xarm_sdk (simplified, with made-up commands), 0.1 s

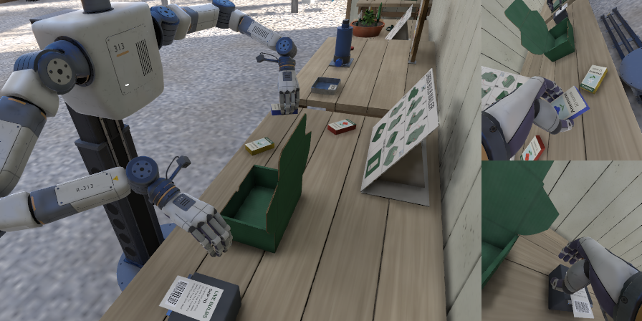R 508 -287 129, 40 -6 -91, 90 -14 40, 46, tips 15 16 124, 21 77 125, 4 77 125, -13 78 121, -27 80 110. L 440 397 128, -1 0 -100, -38 93 0, 51, tips 16 -12 125, 21 -79 126, 4 -78 125, -12 -78 122, -27 -76 109. Base. Camera 793 -682 688, -38 72 -58, 91 41 -7
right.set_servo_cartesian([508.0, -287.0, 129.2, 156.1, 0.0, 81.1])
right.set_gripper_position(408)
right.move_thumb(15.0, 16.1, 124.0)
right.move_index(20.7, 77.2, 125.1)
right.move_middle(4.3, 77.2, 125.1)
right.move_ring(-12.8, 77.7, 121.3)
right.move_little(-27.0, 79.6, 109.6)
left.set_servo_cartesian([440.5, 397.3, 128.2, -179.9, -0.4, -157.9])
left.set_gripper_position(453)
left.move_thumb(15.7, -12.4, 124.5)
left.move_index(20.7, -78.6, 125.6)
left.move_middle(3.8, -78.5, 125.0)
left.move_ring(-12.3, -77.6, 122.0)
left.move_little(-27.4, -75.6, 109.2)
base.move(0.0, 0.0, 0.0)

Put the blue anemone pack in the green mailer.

right.set_servo_cartesian([507.9, -287.2, 129.3, 156.1, -0.1, 81.1])
right.set_gripper_position(405)
right.move_thumb(15.1, 16.8, 123.9)
right.move_index(20.7, 76.7, 125.0)
right.move_little(-27.1, 79.7, 109.5)
left.set_servo_cartesian([452.0, 325.6, 128.5, -179.7, -0.4, -160.9])
left.set_gripper_position(324)
left.move_thumb(15.7, -24.5, 123.5)
left.move_index(20.6, -72.3, 125.1)
left.move_middle(3.8, -75.6, 124.6)
left.move_ring(-12.8, -74.6, 121.2)
left.move_little(-27.4, -75.1, 109.2)
base.move(0.0, -0.2, 0.0)
